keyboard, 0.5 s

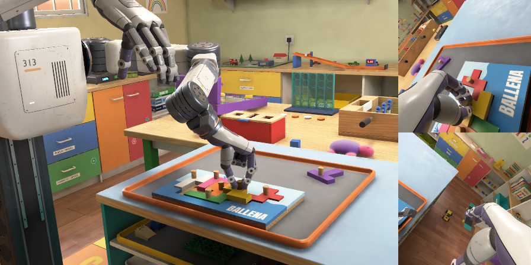R -96 92 737, 0 100 0, 80 0 -60, 96, tips 15 -12 123, 21 106 124, 4 106 125, -13 107 122, -28 104 102. L 70 374 922, 0 100 0, -98 0 -22, 5, tips 15 -36 125, 24 -56 126, 6 -56 125, -10 -42 58, -21 -41 53. Camera 431, -2 26 96, 100 6 0

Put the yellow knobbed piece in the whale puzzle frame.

L> d1 f7 x5
